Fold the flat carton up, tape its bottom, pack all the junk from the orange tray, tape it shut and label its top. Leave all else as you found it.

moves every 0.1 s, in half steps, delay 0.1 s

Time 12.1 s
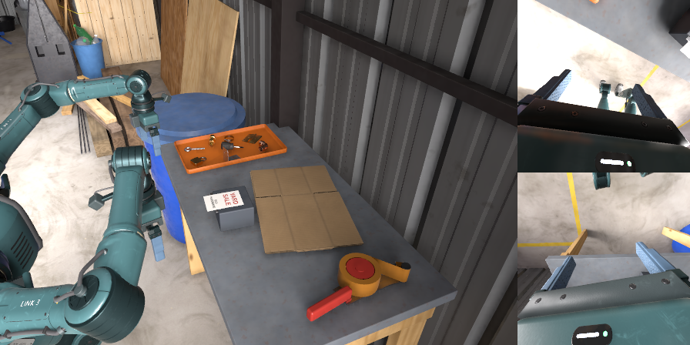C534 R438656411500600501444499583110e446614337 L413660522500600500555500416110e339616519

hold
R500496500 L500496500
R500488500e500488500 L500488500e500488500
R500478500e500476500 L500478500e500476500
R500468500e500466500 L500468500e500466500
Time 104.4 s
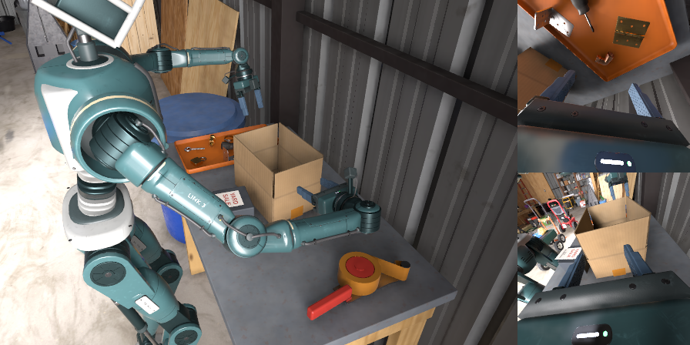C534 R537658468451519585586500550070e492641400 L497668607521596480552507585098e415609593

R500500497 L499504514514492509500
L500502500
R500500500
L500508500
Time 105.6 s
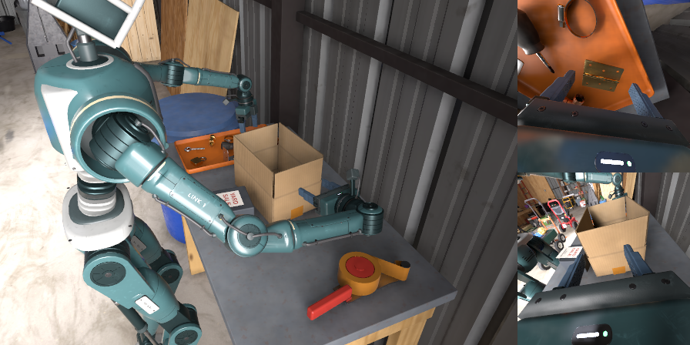C534 R538658467451519585586500550070e493641400 L492701619511599496543499590098e424621585

L503518500
hold
hold
hold
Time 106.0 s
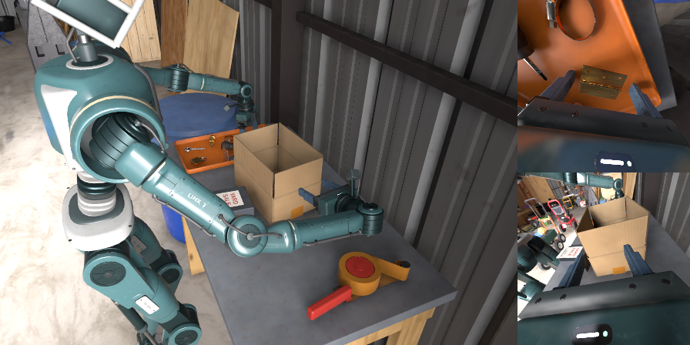C534 R538658467451519585586500550070e493641400 L492706619511599496543499590098e428623582

L501500501
L501498501
hold
hold
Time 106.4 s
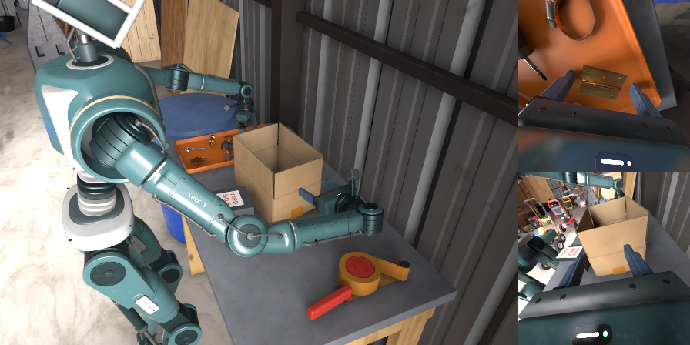C534 R538658467451519585586500550070e493641400 L492705619511599496543498590098e428623582

hold
L500500500500498500460
L500500500500498500460
L500500500500500500460
L500500500500500500460
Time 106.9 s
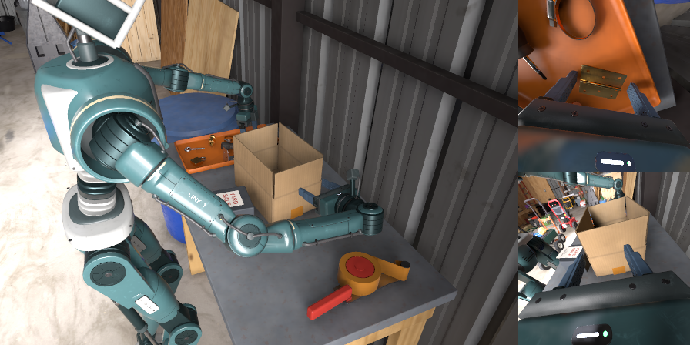C534 R538658467451519585586500550070e493641400 L492705619512599497542498591087e428623582

L500500500500500500460
L500500500500500500490
L500500500500500500490
L500500500500500500490
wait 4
L500460494501504501500
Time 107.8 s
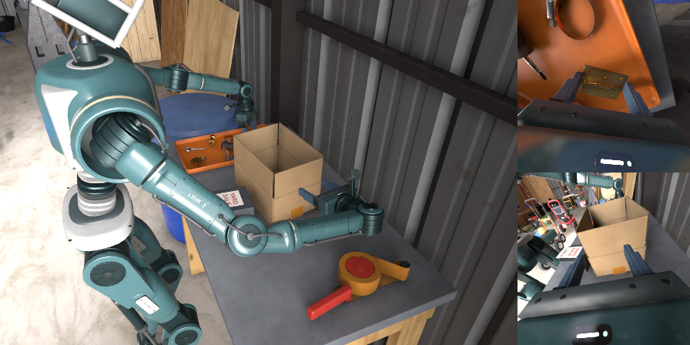C534 R538658467451519585586500550070e493641400 L492705619512599497543498590075e427623582

L502420485501508501500e457456545
L506398459501514501500e453444546
L510396431503520503500
L515398416503522503500
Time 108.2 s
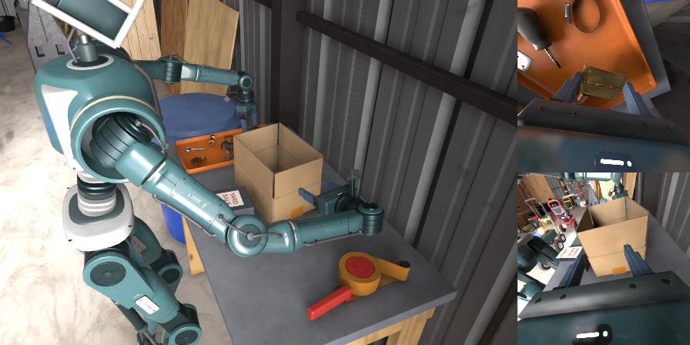C534 R538658467451519585586500550070e493641400 L493692615511599497548497588075e420616589

L515404410501518504500
L516408404501516504500
L516412402501514504500
L519414396500514503500e523466495
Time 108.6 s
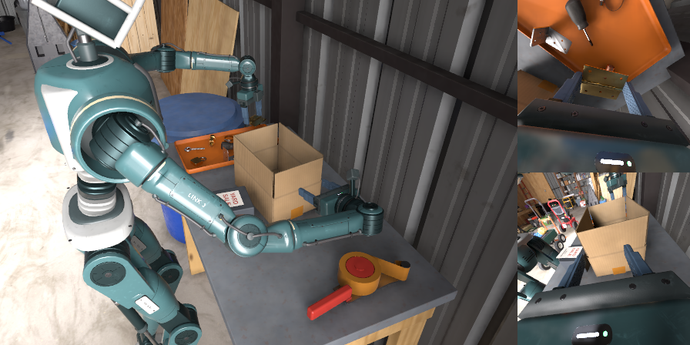C534 R538658467451519585586500550070e493641400 L496671596508600498560497580075e417608593

L520418395500514503500e532466490
L519424393500514503500e542474483
L519428388500516503500e548476478
L521438386500516503500e551476473
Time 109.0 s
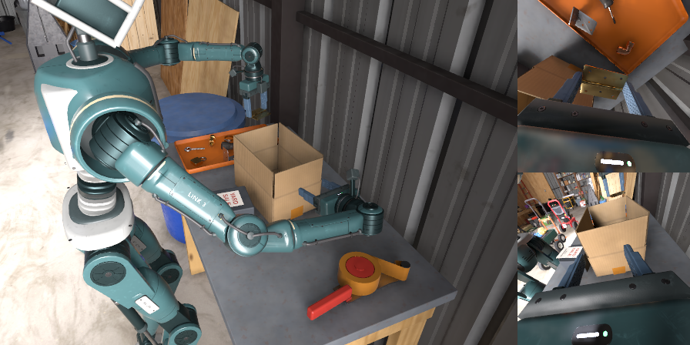C534 R538658467451519585586500550070e493640400 L500654574506600499568497573075e423602591

L521448383503516503500e561476463
L519470379503520503500
L519500382501522504500
L517546403501522504500
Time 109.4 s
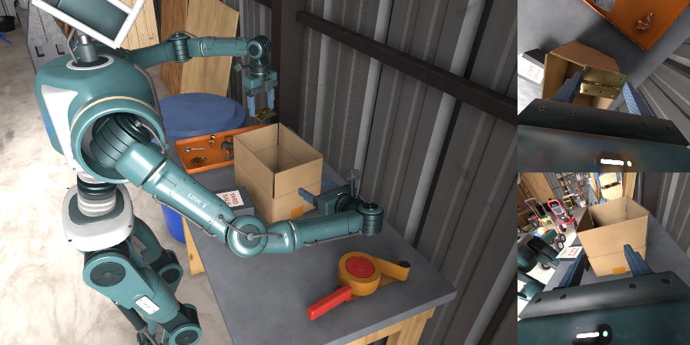C534 R538658467451519585586500550070e493641400 L504643549503600500577498564075e436597583

L511588433501520504500
L507616461500516503500e514552477
L504626480499510501500e505556482
L500632494e498558486
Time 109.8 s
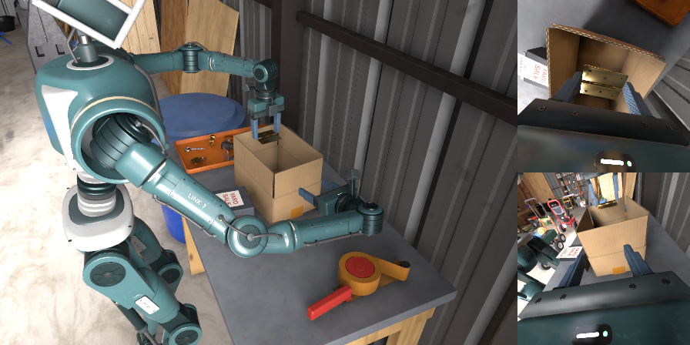C534 R538658467451519585586500550070e493641400 L507659533500600500585500552075e444605575

L500630500e496558484
L499626501e497556481
L500614500
L500592500
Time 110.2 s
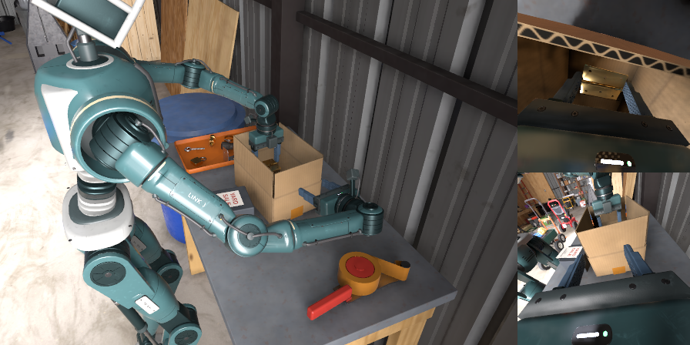C534 R538658467451519585586500550070e493641400 L507687532499600499586501551075e444617571

L500562503
L499530501
hold
hold
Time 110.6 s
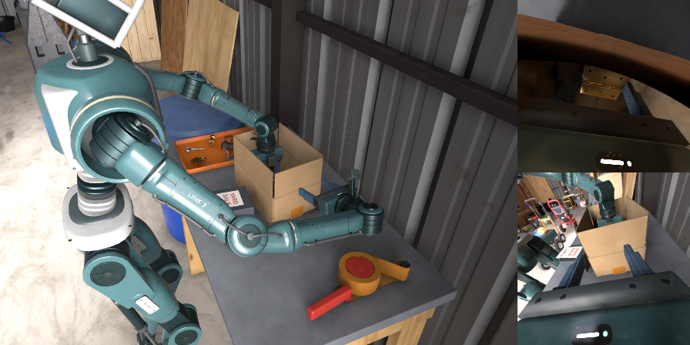C534 R538658467451519585586500550070e493641400 L506702532500600499586501551075e444624567

L501498501
hold
L500498500500500500516
hold
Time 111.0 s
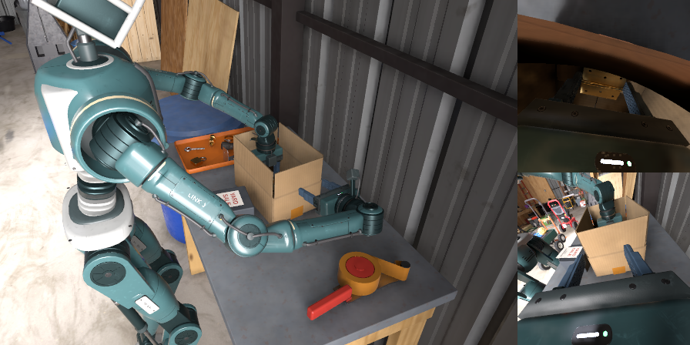C534 R538658467451519585586500550070e493641400 L507701532500600499586500551075e444624567

L500500500
hold
hold
hold
L500446500500500500474
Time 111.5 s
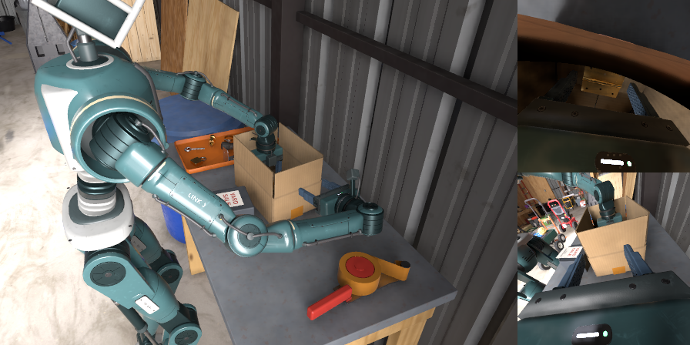C534 R538658467451519585586500550070e493641400 L507701532500600500586500551091e444624567

L501392499e502446528
L501368499e503434530
L497372500e500442524
L499372501500502500500e503440519
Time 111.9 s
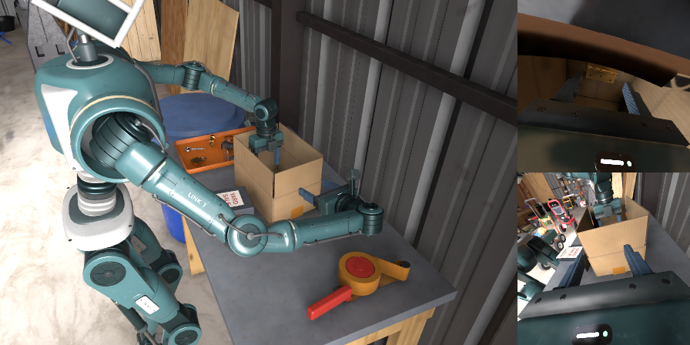C534 R538658467451519585586500550070e493641400 L507683532500600500586500550069e444615572

L496376504500508500500
L484388512501530501500
L468402524500552503500
L443430544499564501500
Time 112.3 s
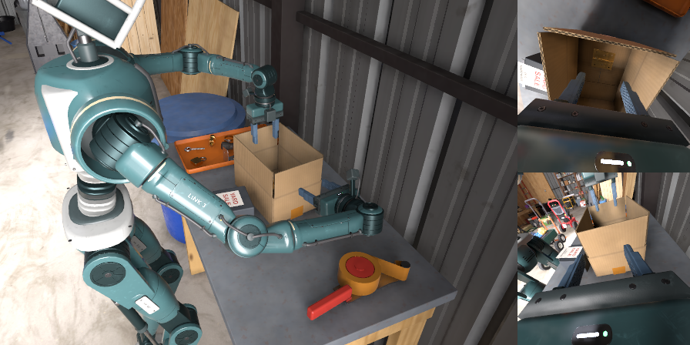C534 R538658467451519585586500550070e493641400 L505657533501600500591499542065e443603576

L424456562500568500500
L408484574501564501500
L402502576501560501500e392494563
L399518579500556503500e383500556
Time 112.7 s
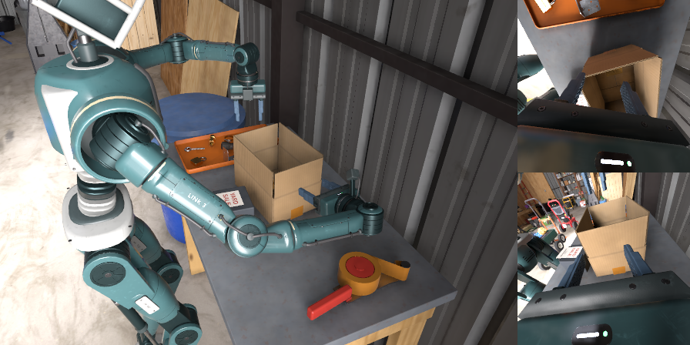C534 R538658467451519585586500550070e493641400 L490646545501600500600499495065e428599588

L400524578500552503500e381500544
L400532578500550503500
L403534575501548501500
L402538576500548500500
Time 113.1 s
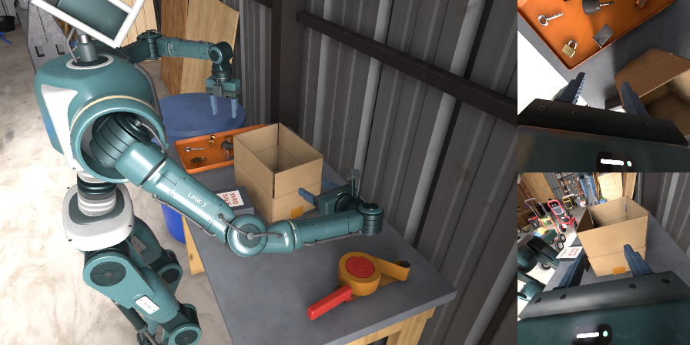C534 R538658467451519585586500550070e493641400 L469651562500600500590500457065e402599598

L403540575500550500500
L403542578501552501500
L403544575500554503500
L406546572500560503500
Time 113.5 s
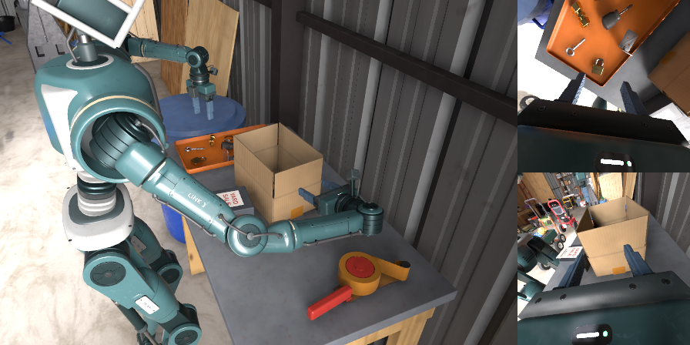C534 R538658467451519585586500550070e493641400 L448659578501600500568499427065e375598598

L412544570501568501500
L431536555501572501500
L449526542500570500500
L475514520500544500500
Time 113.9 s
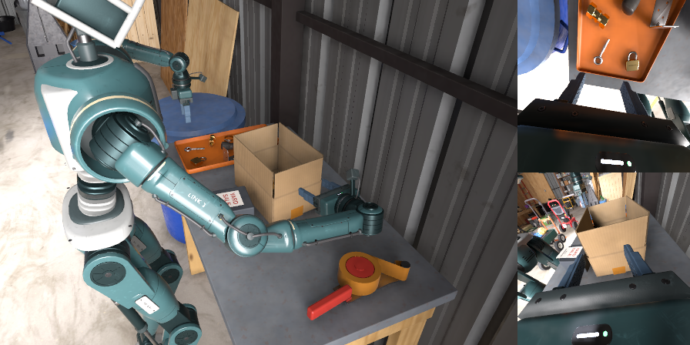C534 R538658467451519585586500550070e493641400 L429668592500600500527500404065e357593593

L491504505500518500500
L500500500
hold
L503508500501500501475
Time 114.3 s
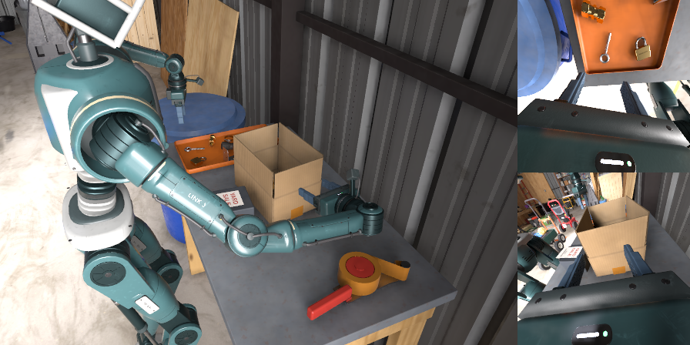C534 R538658467451519585586500550070e493641400 L426670595500600499507499400065e354592592

L516546499
L528586498500504500500
L534606499500506500500
L533606497500506500500
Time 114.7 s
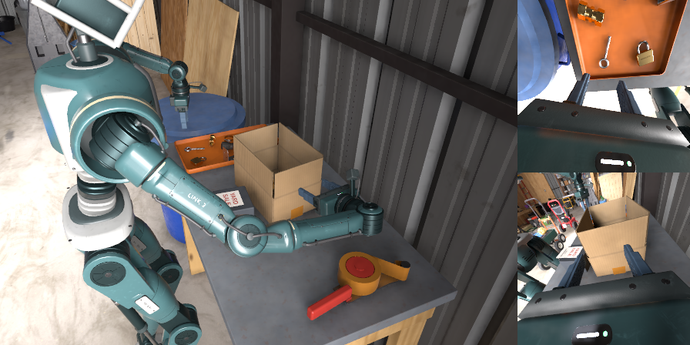C534 R538658467451519585586500550070e493641400 L429679594500600500506500400045e360595594

L523598498
L513582499501502499500e546526509
L506560500e534520504
L504540502e518512502
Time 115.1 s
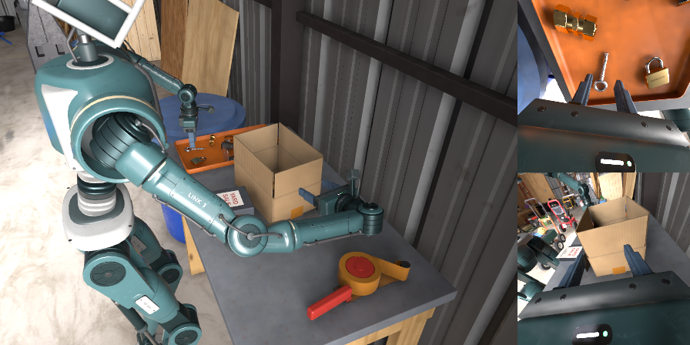C534 R538658467451519585586500550070e493641400 L434700594499600499503499400040e372603597

L497522500
hold
hold
L500500500500500500460
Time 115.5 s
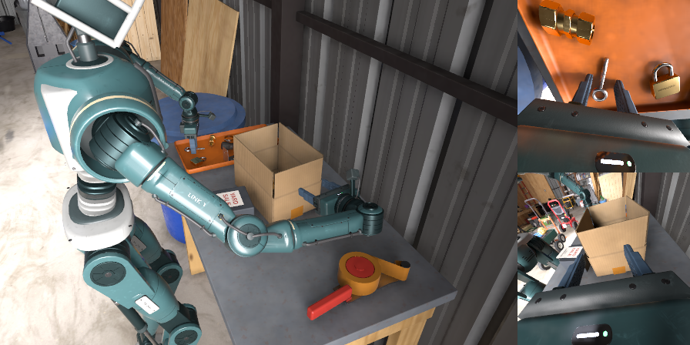C534 R538658467451519585586500550070e493641400 L434706594500600500503500400040e375605598

L500498500
hold
hold
hold
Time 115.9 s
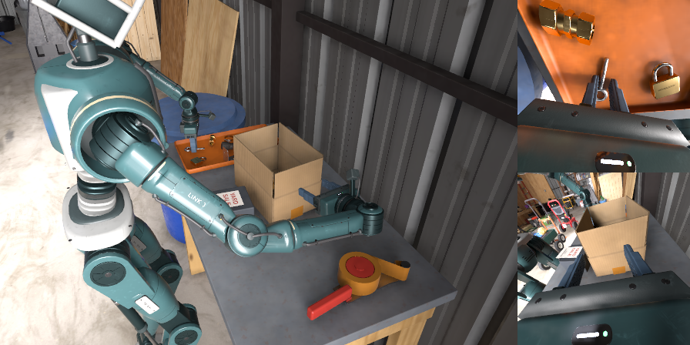C534 R538658467451519585586500550070e493641400 L434706594500600500503500400016e375604598

hold
hold
hold
L503458497500502500500
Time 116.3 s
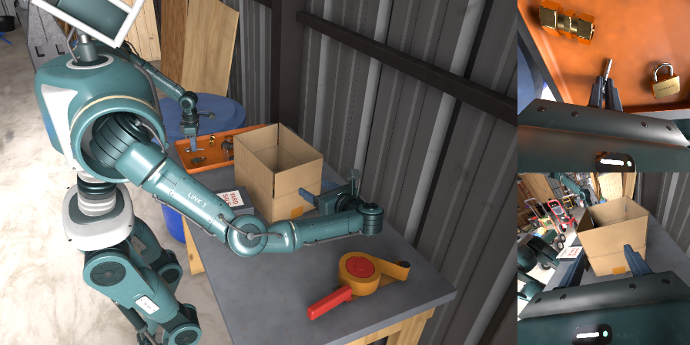C534 R538658467451519585586500550070e493641400 L434706594500600500503500400006e375604598

L509416495501506499500
L519388485502514496500
L528384474502522496500
L544384462503526494500
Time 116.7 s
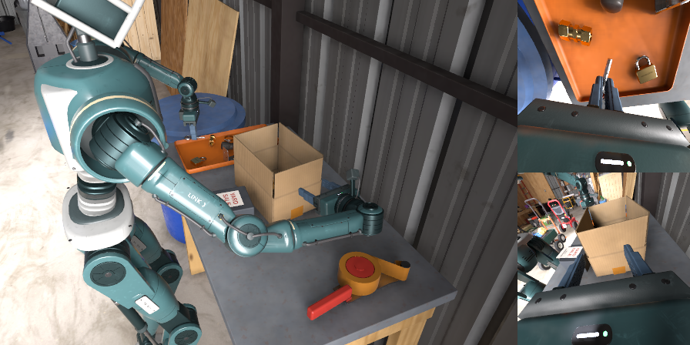C534 R538658467451519585586500550070e493641400 L437687592502600501495501400006e369600597

L557396453504526496500
L568406444504524496500
L576412435504524496500
L581424429504522496500e587500512
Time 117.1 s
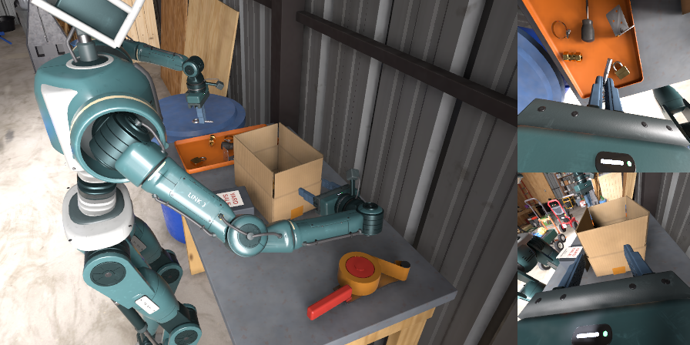C534 R538658467451519585586500550070e493641400 L449665582506600504477505403006e372598598

L587432423504522496500
L591442422504522496500
L594448419503522494500
L594456419504520496500
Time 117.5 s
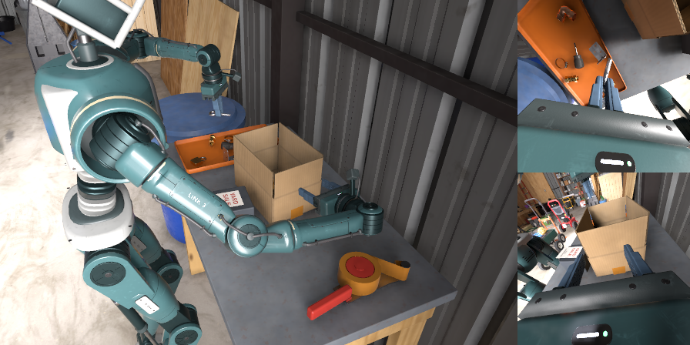C534 R538658467451519585586500550070e493641400 L468651565510599506461509408006e394598599

L596462418504520496500e626486466
L597468417504520496500
L597472414506522495500
L600478411506522495500
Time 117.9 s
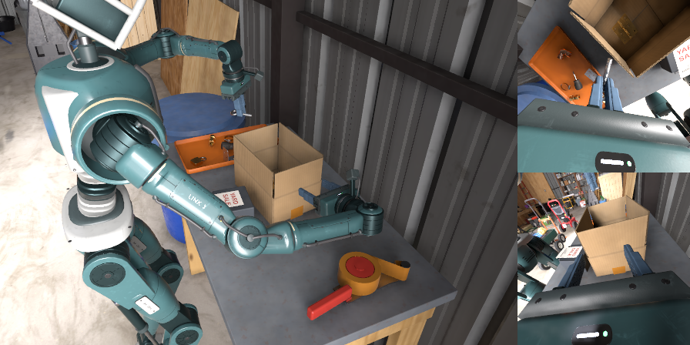C534 R538658467451519585586500550070e493642400 L489644548513599507448513416006e420596593

L600488414506522495500
L599496415506524495500
L600502414509526495500e587492412
L600516414509528495500e581496404
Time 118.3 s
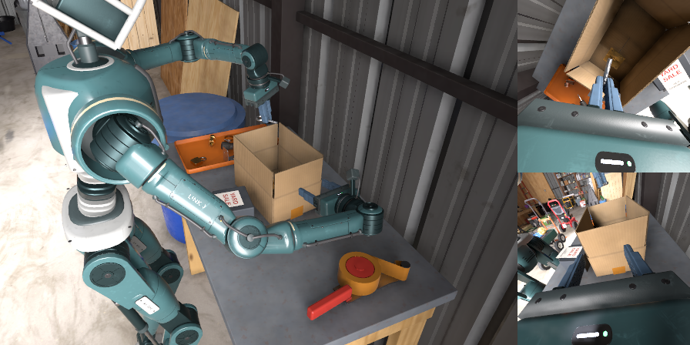C534 R538658467451519585586500550070e493641400 L510641529517598509435519427006e443595577

L594532419510530493500e567502404
L584560431512534495500
L567582446514534495500
L544610468510526496500
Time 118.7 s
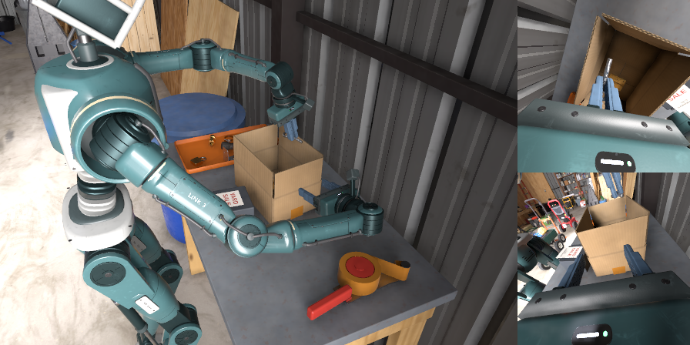C534 R538658467451519585586500550070e493641400 L529650512522597513420526445006e458595556

L520626487504514496500
L507636499501506499500
L500636503e494568476
L500628503e491560473
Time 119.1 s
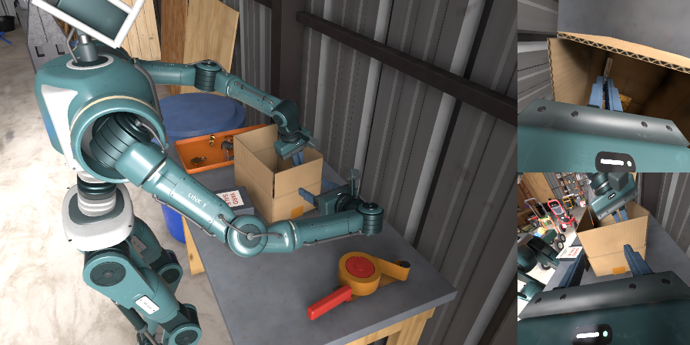C534 R538658467451519585586500550070e493641400 L533677509525596514416528454006e461608547

L498620504e490560468
L497592503e493546471
L499564501
L500532500
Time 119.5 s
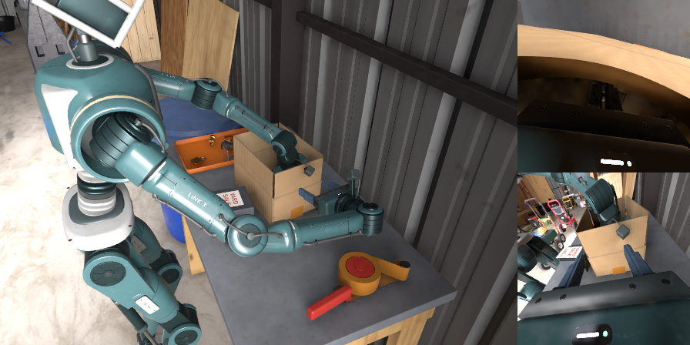C534 R538658467451519585586500550070e493641400 L533699509525596514416529454006e459620540

L500510500
hold
hold
L499500499500500500516
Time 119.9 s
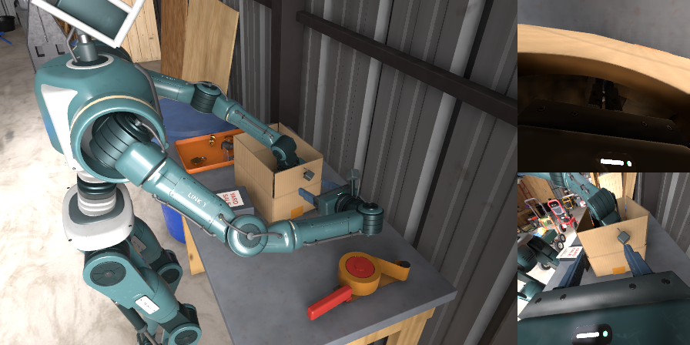C534 R538658467451519585586500550070e493641400 L533702509525596514416529454006e459622538

hold
hold
hold
hold
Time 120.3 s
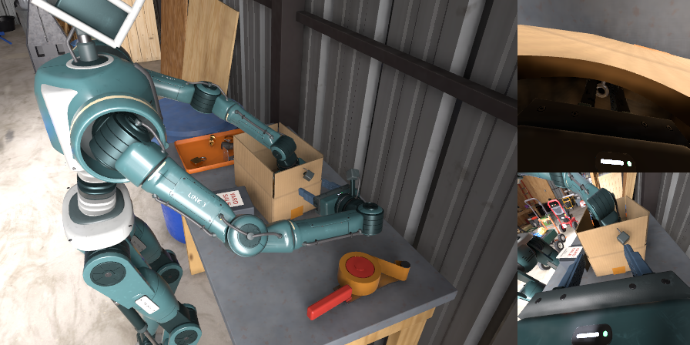C534 R538658467451519585586500550070e493641400 L533702509525596514416529454022e459622538

hold
L488446492500500500540
L477390486500500500540
L481360491499500499537e507428556
L489362497500500500500e505424541
